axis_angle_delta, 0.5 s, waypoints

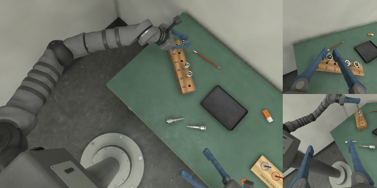R 386 -242 229, 10 94 -33, 87 -24 -43, 124. L 778 97 157, 65 -45 -62, -57 -82 0, 19. Camera 311 -44 983, 17 15 -97, 67 -74 0

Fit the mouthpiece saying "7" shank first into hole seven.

right position: 0.0 0.0 0.0
left position: 0.0 0.1 -1.6; rotation: 0.58 -0.42 0.70 0.2; gripper: 0.0
